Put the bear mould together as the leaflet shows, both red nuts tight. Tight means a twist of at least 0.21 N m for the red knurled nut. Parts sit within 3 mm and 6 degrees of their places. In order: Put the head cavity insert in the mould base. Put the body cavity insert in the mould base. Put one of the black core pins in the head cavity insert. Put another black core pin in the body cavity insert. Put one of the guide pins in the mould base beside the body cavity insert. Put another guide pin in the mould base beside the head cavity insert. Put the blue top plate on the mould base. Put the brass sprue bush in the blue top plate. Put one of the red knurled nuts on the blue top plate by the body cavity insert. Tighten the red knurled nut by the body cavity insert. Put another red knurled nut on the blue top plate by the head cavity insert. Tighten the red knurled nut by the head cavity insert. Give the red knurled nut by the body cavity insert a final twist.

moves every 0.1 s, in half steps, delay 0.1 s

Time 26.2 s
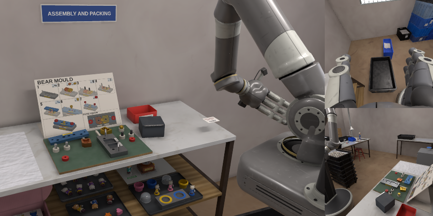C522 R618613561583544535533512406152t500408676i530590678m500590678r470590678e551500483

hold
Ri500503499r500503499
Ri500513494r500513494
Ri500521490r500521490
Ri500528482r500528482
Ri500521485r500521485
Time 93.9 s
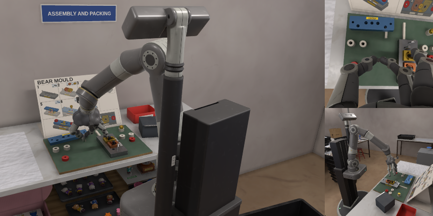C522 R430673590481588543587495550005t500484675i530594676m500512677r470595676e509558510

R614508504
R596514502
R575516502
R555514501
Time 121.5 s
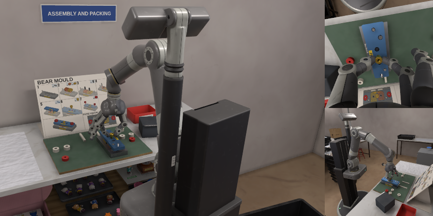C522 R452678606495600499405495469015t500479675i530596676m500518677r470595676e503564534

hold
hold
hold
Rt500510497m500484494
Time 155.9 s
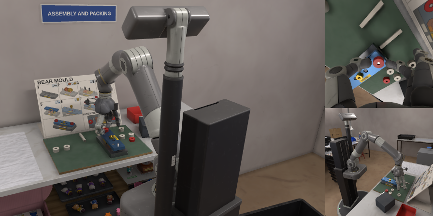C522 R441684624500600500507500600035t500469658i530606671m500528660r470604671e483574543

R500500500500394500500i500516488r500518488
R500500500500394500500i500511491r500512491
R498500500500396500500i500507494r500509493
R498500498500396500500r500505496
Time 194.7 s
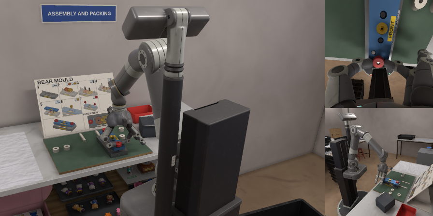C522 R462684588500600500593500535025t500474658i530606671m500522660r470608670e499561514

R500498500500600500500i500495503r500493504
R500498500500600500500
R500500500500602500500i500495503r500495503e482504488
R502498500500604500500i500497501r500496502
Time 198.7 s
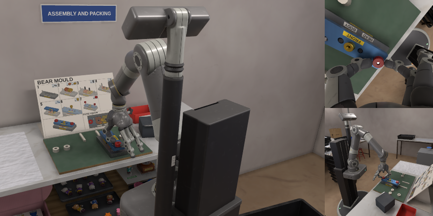C522 R462684588500600500594500465031t500471658i530609670m500525660r470603673e497561513

R500500502500400500500m500502500
R500500502500398500500t500500501i500505496m500502500r500507495
R500500500500398500500t500501500i500508494r500512492
R500500500500400500500i500509494r500517488
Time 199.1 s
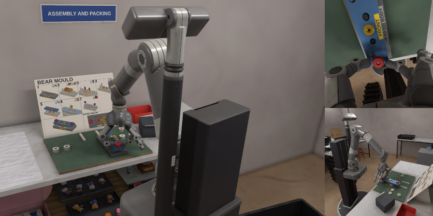C522 R462684589500600500591500541035t500469658i530612668m500527660r470608670e499561515

R500500500500400500500i500511491r500514489
R498498502500400500500i500509493r500510492
R498498500500416500500t500505500i500507494m500495500r500507494
R500500500500446500500
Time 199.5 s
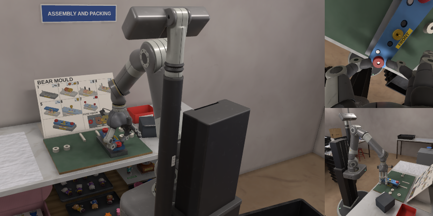C522 R461684589500600500541500591034t500470657i530622660m500527660r470623658e501560516

R500502500500474500500
R500500500t500503500m500495500
Rt500499500m500499500
R500500500500500500500t500501499i500498502m500495498r500497503
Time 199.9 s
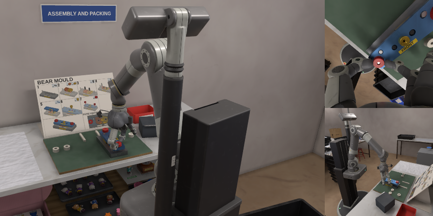C522 R461684589500600500530500595027t500473658i530625657m500523660r470625657e501560516

Rt500503498i500494505m500492496r500493506
Rt500505498i500491508m500491496
R500500500500520500500t500506498i500491507m500490496r500492506
R500500498500560500500i500492506r500492506
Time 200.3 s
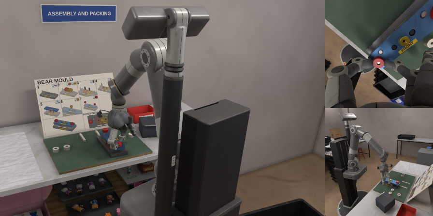C522 R462684589500600500535500594025t500474657i530617664m500522659r470618663e501561516

R502500498500590500500i500492506r500492506
R502500498500600500500i500492505r500492505e488502491
R500500498500602500500i500492505r500492505
R500500498500600500500i500495503r500492505
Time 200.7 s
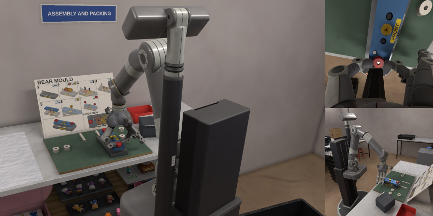C522 R462684588500600500593500537024t500474657i530606671m500522660r470607670e499561515

R502500498500600500500i500494503r500492505
R500500500500600500500i500494503r500493504
R500500498500602500500
R500500498500604500500i500495503
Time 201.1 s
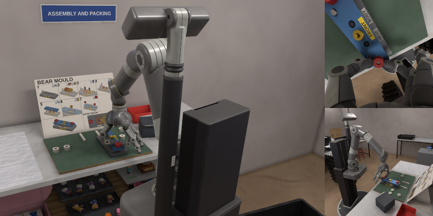C522 R462684588500600500596500471024t500474657i530601674m500521660r470600674e497561513

R500500498500598500500t500504498i500497502m500493497
R500500500500568500500t500502499i500500499m500498499r500501500e482504488
R502500500500530498500t500499500i500503498m500501500
R500500500500470498500t500498500i500503498m500502500
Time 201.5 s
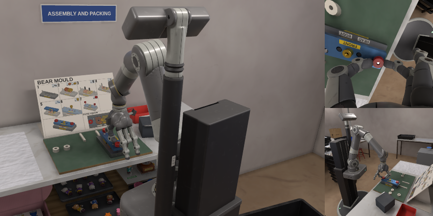C522 R462684588500600500569500427026t500473658i530599674m500522660r470601674e494562511

R502500500500418500500t500497500m500503500
R502500500500398502500t500496500m500504500
R500500500500398500500
R500500502500400500500m500502500
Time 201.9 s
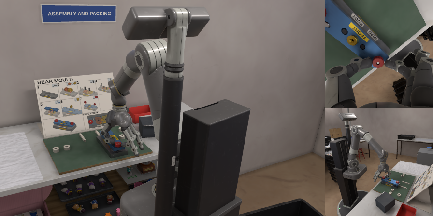C522 R462684588500600500599500488033t500470657i530601673m500526660r470601675e497561514

R500498502500398500500t500500501i500509495m500502500r500509494
R500498502500398500500t500501500i500515491r500511493
R500500500500400500500i500516489r500513492
R500500500500400500500i500515489r500513490
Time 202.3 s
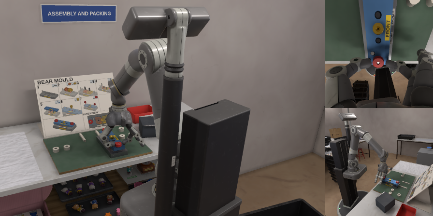C522 R462684589500600500579500561035t500470658i530613666m500528660r470610668e500561515

R500500500500400500500t500501500i500511491m500499500r500514488
R500500500500420500500t500505500m500495500
R500500500500454500500
R500500500498480500500m500495500
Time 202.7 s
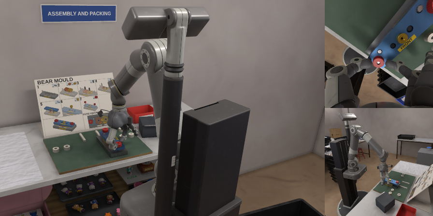C522 R462684589500600501532499595029t500473657i530624658m500524660r470623657e501561516

R500500500498494500500t500503500i500501499m500495500
Rt500499500m500498499
Rt500501499i500496504m500495498r500499502
Rt500504498i500493506m500492496r500496504
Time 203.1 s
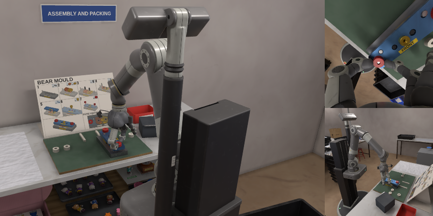C522 R462684589500600500530500595026t500473658i530624657m500523660r470625656e501561516

R500500500500528500500m500491496r500493506
R500500500500568500500t500506498i500492506m500490496r500493506
R500500500502594500500i500492506r500492506
R500498498502600500500t500506498i500492506r500492506e492500490
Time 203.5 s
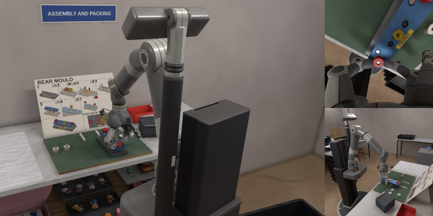C522 R462684589500600500568500574024t500474657i530615665m500521660r470617663e500561516

R500498498500600500500i500492505r500492506
R500500500500600500500i500492505r500492505
R500500500500600500500i500492505r500492505
R500500500500600500500i500492505r500492505
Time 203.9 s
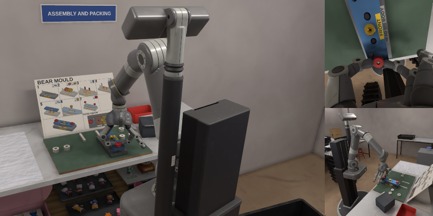C522 R462684588500600500600500506024t500474658i530606671m500521660r470607670e498561514

R500500500500602500500i500493504r500492505
R502500498500602500500r500492504
R502500500500592500500t500504498i500499500m500493497r500497502
R502500500500564500500t500501499i500502499m500498499r500502499
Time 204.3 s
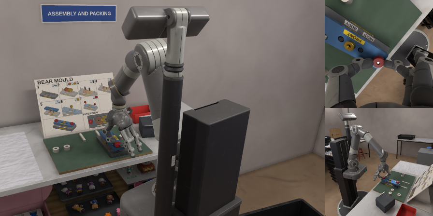C522 R461684588499600500573500432024t500474658i530599675m500521660r470600675e495561512

R502500500500524498500t500499500m500501500r500506497
R502500500500464498500t500498500m500502500
R502500500500414500500t500497500m500504500
R502500500500398502500t500496501m500504500r500501499
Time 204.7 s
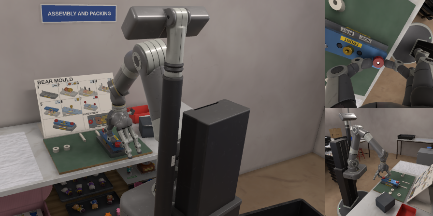C522 R462684588500600500588500452029t500472658i530602673m500524660r470604672e496561513

R500500500500398500500t500496501
R500500500500400500500t500497500
R500500502500400500500t500500499i500509495m500502500r500508495
R500500502500398500500i500514491r500512492
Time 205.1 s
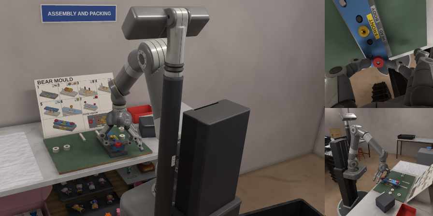C522 R462684589500600500593500537035t500469658i530606671m500527660r470608670e499561515

R500498500500400500500t500501500i500516488r500515490
R500498500500400500500i500513490r500512491
R500500500500400500500t500502501i500512490m500498500r500510492
R498500502500424500500t500505500m500495500
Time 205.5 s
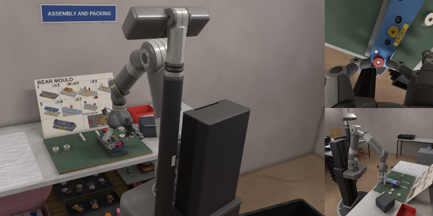C522 R462684589500600500549500587035t500470658i530621660m500528660r470621661e501560516

R500500500500456500500t500505500
R500500500500480500500i500501499m500495500
Rt500499500m500495500
Rm500498499
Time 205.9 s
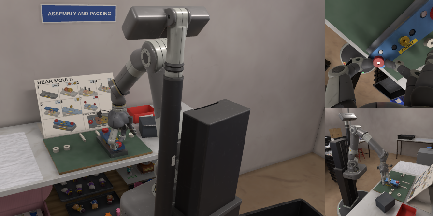C522 R462684589500600500529500596027t500473658i530625657m500522661r470625657e502560516

Rt500501499i500497503m500495498r500498501
R500500498500502500500t500504498i500493506m500493496r500494505
R500500498500532500500t500505497m500491495r500492507
R500500498500572500500t500506498i500492506m500489496r500492506
R500500498500594500500i500492506m500490496r500492506e487502493
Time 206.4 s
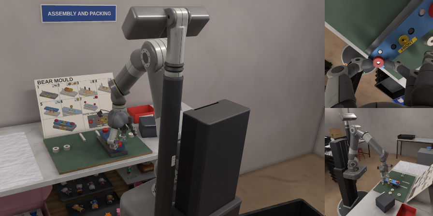C522 R462684589500600500546500589025t500474657i530619662m500521660r470619662e501560516

R500498498500600500500i500492506r500492506
R500498498500602500500i500492505r500492505
R500500498500602500500i500492505r500492505
R500500500500600500500i500492505r500493504
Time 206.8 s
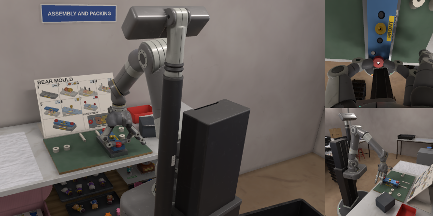C522 R462684588500600500597500523024t500474657i530608670m500521660r470607670e499561515

R500500500500600500500i500492505r500492504
R500500500500600500500i500492504r500493504
R500500500500600500500i500495502r500493503
R500500500500590500500t500503499i500499500m500494497r500498501e483504486
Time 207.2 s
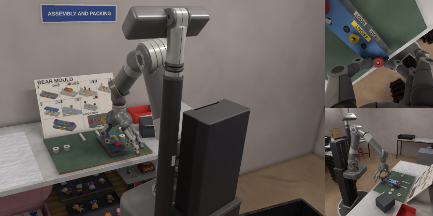C522 R462684588500600500590500457024t500474657i530600674m500521660r470600674e497561513

R500500500500562500500t500501500i500503499m500498500r500502499
R500500500500518498500t500499500i500504498m500501500r500505498
R502500500500458498500t500498500i500503499m500502500
R502500500500412500500t500496500m500503500
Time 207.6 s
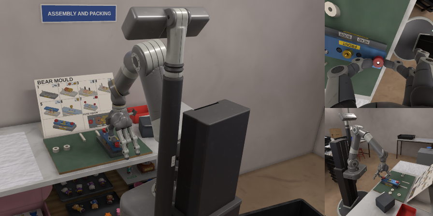C522 R462684588500600500578500438027t500473658i530602673m500523661r470602673e495562512

R502500500500398500500t500495500i500503498m500506499r500503498
R500500500500398500500i500512492r500512492
R500500502500398500500t500498500i500514490m500504500r500514490
R500500502500400500500t500501500i500516489r500515489
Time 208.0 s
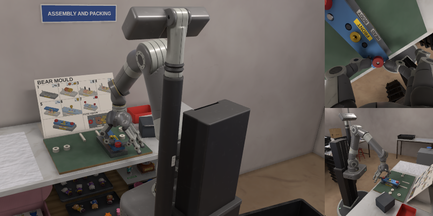C522 R462684588500600500600500501036t500469658i530609669m500527660r470609669e499561514

R500500500500400500500i500512491r500512491
R500498500500400500500i500508494r500508494
R500498502500400500500i500504497r500505496
R500500502498402500500t500503501i500502498m500497500r500502498
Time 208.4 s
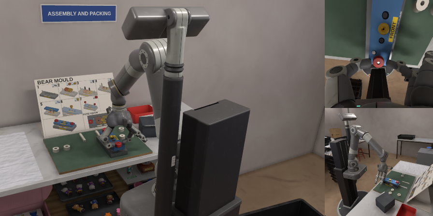C522 R462684589500600501571500571035t500470657i530623658m500528660r470623658e501561516

R500500500498426500500t500505500m500495500
R500500500500460500500m500495500
R500500500500482500500t500504500m500495500
Rt500498500m500495500
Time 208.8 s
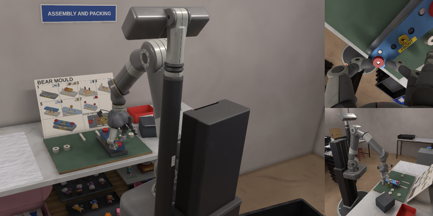C522 R462684589500600500530500595028t500473658i530625657m500524660r470624657e501561516

R500500500t500498500m500499500
Rt500500499i500498502m500497498r500499501
R500500500500504500500t500504498i500494505m500493496r500493506
R500500500500536500500t500506497i500493506m500490495
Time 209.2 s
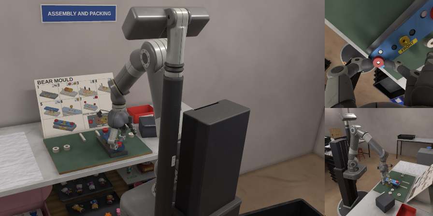C522 R462684589500600500530500595027t500472658i530624657m500522660r470624657e501561516

R500500498500576500500i500493506m500491496r500492506
R500500498500596500500t500506498i500492506m500490496r500492506
R500500498502600500500i500492506r500492506e492500490
R500498498502600500500i500492506r500492505
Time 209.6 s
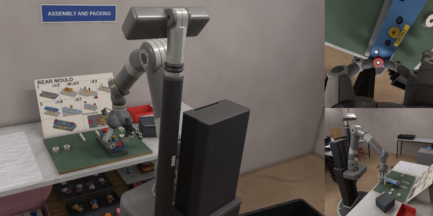C522 R462684589500600500577500564024t500474657i530615665m500521659r470615665e500561515

R500498498500600500500i500492505r500492505
R500500500500602500500i500492505r500492505
R500500500500602500500i500496503r500492505
R500500498500600500500i500495503r500492505
